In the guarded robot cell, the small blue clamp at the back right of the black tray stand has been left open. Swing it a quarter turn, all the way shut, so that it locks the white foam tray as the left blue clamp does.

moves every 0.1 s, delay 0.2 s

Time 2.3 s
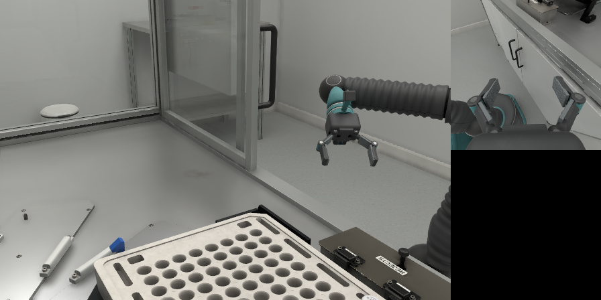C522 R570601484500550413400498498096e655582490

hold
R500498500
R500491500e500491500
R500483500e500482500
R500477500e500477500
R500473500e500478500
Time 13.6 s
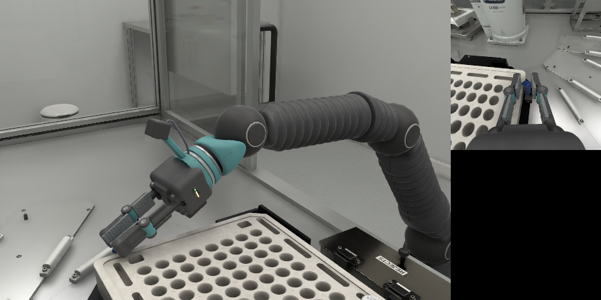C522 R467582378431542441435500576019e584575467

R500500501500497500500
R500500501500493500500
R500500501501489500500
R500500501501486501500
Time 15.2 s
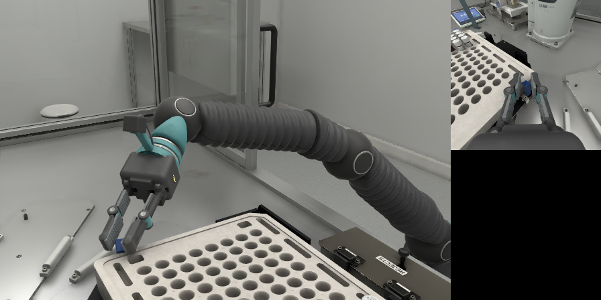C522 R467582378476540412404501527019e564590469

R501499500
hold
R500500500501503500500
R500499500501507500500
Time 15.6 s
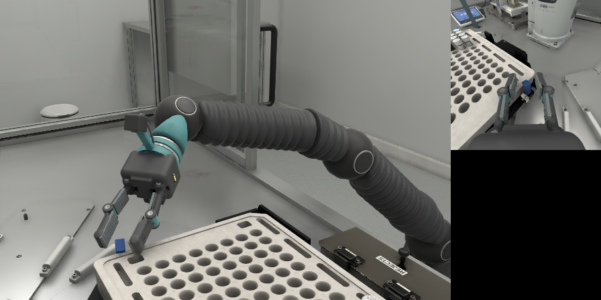C522 R467582378476541412404500527036e564589469

R501498500502511500500
R500499501502514499500
R501499501501515499500
R501500501501514499500
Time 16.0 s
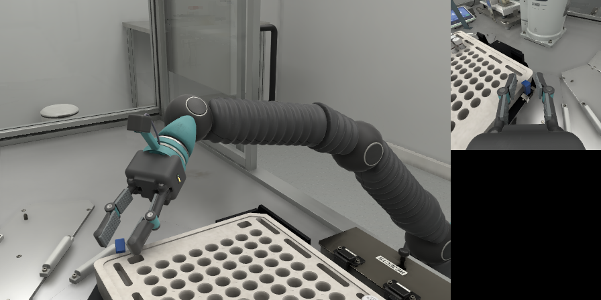C522 R467581378466542416407500538036e568585470

R501501501501512500500
R501501500501508500500
R501501500501504500500
R500500501
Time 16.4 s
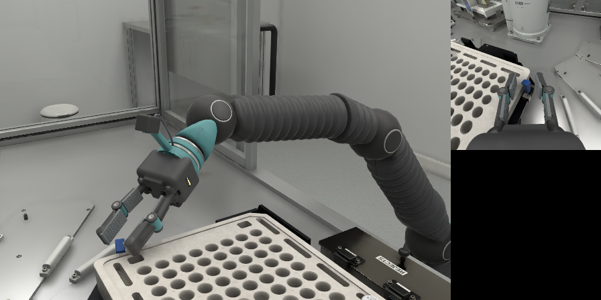C522 R468582378451544424416500554036e576579470

hold
R500500500500500500464
hold
hold
hold
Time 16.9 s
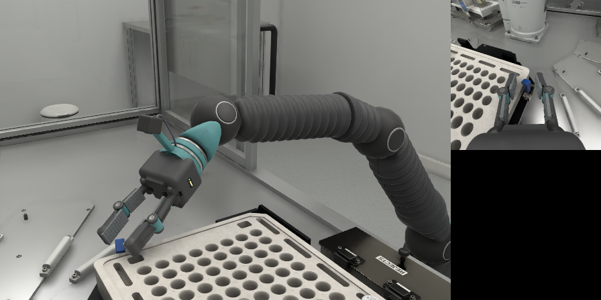C522 R468582378449544426417500556036e578578470

hold
hold
hold
R500500500500496500500
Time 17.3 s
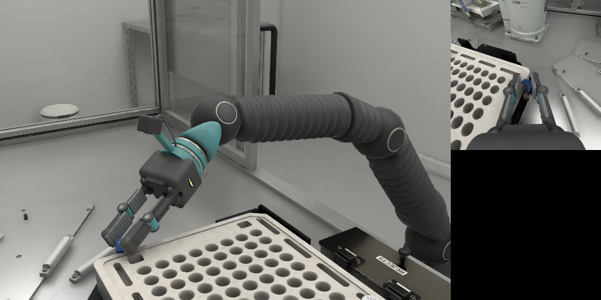C522 R468582378450544426417500556020e578578470

R500500500500492500500
R499500501499487501500
R499500501499484501500
R500500501498483501500
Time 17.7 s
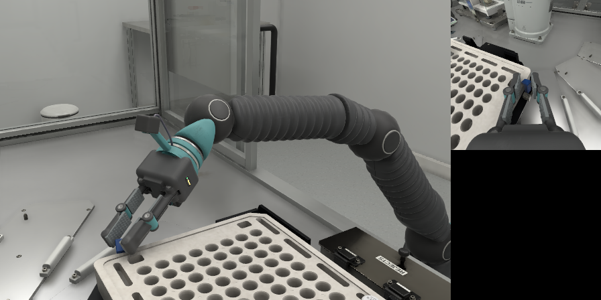C522 R468582378456544422413500549020e576579470

R500500501499485501500
R500500501499488501500
R500500501499492501500
R501500501500496501500
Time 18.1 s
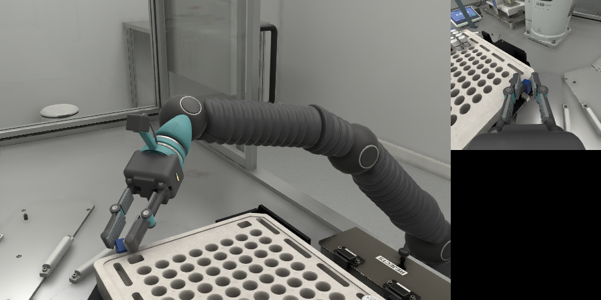C522 R468582379474541413404500528020e566587470

hold
hold
R500500500500500500500
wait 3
R500500500500500500516
hold
hold
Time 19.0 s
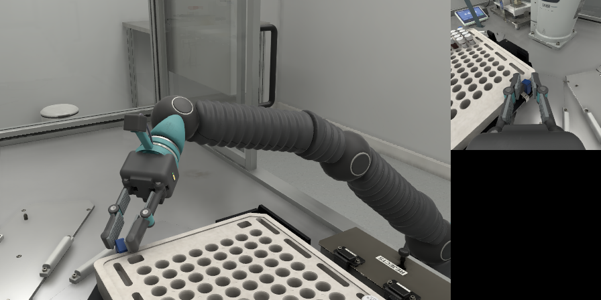C522 R468582379479540411403500524020e562590469

hold
hold
hold
hold
R501497502
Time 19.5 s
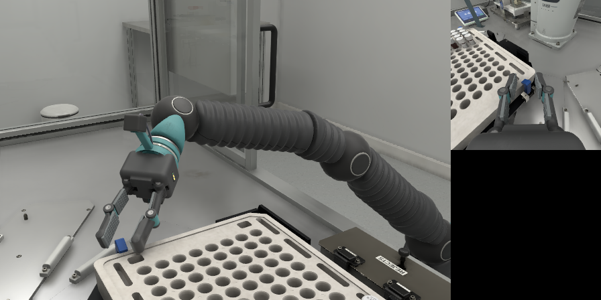C522 R468582379479540411403500524036e562590469

R503494505501500500500
R506490509502501500500
R509487513502503500500
R513484516503505499500
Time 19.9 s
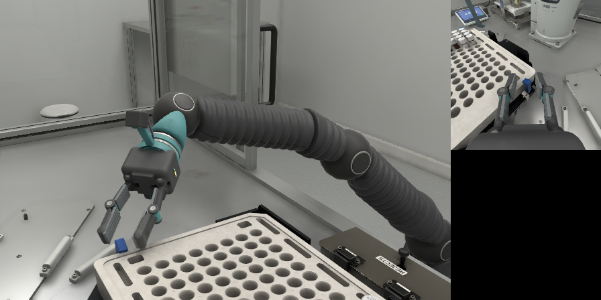C522 R469580380478541411403500524036e563590470

R516483518505506499500
R518483520507508498500
R520483523508510497500
R523483525508512497500
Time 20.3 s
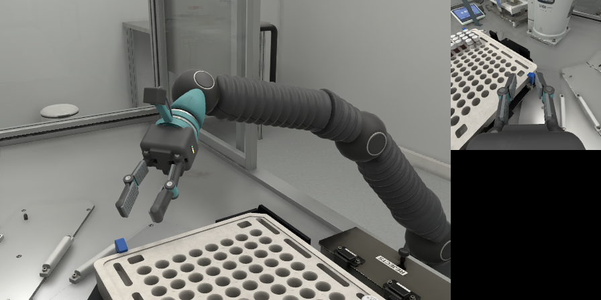C522 R474574387472546416405500531036e571581474

R524483525509513496500
R521486520508511496500
R515491515506508497500
R508495509504505498500
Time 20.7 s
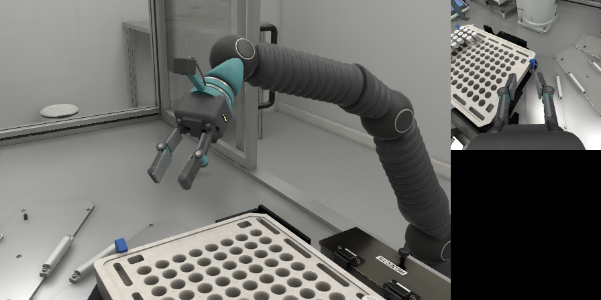C522 R484566397461557428412500547036e585571479

hold
hold
hold
hold
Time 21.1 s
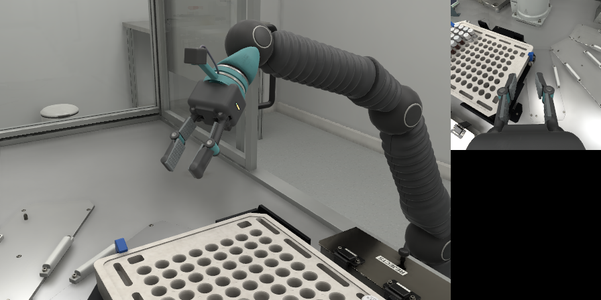C522 R487565401458561433415500552036e589569480

hold
hold
hold
hold
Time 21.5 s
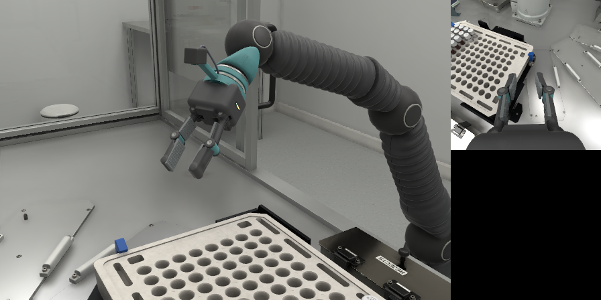C522 R487565401459561433415500552036e589569480

hold
hold
hold
hold
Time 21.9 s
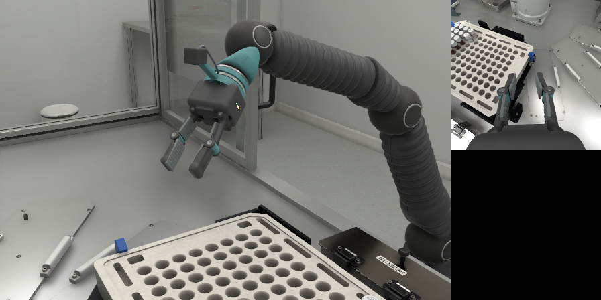C522 R487565401459561433415500552036e589569480

done
